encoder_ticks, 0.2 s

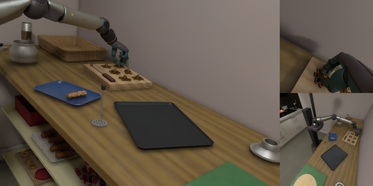R joints -26 80 -46 28 30 40 24, 847 176 51, 8 -1 -100, 98 -18 8, 8, tips 15 34 124, 24 56 125, 6 58 125, -10 42 56, -22 42 51. Torso joints 699. Base. Camera -30 -936 412, 65 68 -34, 75 -64 15
1757,2963,1527,2369,2389,2505,2323,8,15,34,124,24,56,125,6,58,125,-10,42,56,-22,42,51,699,0,0,2048

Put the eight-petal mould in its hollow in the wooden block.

1756,2956,1527,2368,2387,2512,2322,36,15,18,124,24,71,125,6,71,125,-10,42,60,-22,40,54,699,0,0,2048
